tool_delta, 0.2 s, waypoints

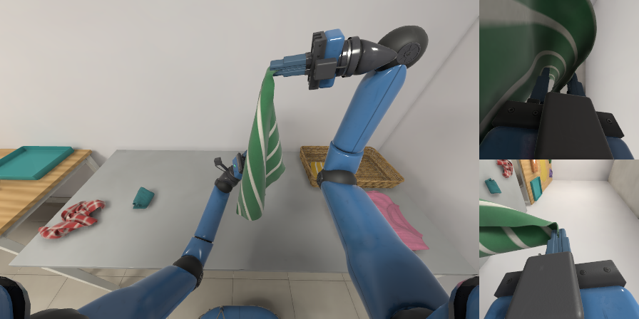R 82 88 407, -96 17 21, -21 -97 -15, 2. L 65 355 446, 59 -80 8, -13 0 99, 36. Base. Head 0 42. Camera 1600, 0 67 74, 100 0 0

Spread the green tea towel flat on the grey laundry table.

R500500500500500500498 L500500501500500500464 B500500500 E500501
